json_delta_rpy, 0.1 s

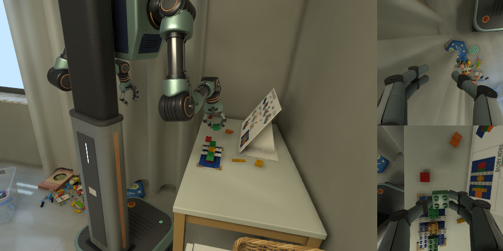R 355 -299 122, 33 -7 -94, 43 -88 21, 25, tips 0 -21 145, 12 22 146, -12 22 146. L 332 277 135, 34 9 -94, -94 13 -33, 43, tips 0 31 145, 12 -30 147, -12 -30 147. Base. Camera -614 -721 569, 79 47 -40, 54 -84 6

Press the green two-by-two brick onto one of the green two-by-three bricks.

{"right": {"position": {"x": -0.6, "y": 0.0, "z": 0.2}, "grip": 0.09}, "left": {"position": {"x": -0.6, "y": 0.0, "z": 0.2}}, "base": {"forward": -10.3, "left": 0.4, "turn_left": -2.3}}
